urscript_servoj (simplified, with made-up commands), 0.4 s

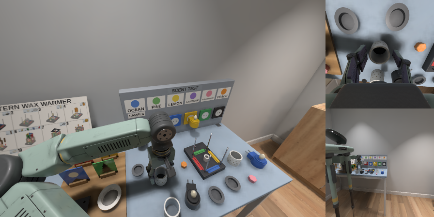R joints -52 100 66 142 66 97 80, 482 -98 50, 3 1 -100, 11 -99 -1, 68. Torso joints 545. Base. Camera 242 -28 499, 82 -27 -51, -31 -95 0
servoj([-0.9099, 1.7519, 1.1449, 2.4838, 1.1514, 1.6882, 1.4020])
rq_move(110)
set_torso([0.545])
set_base([0.000, 0.000, 0.0000])

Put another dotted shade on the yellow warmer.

servoj([-0.9189, 1.7364, 1.1742, 2.5009, 1.1803, 1.6699, 1.3855])
set_base([0.000, 0.000, 0.0001])
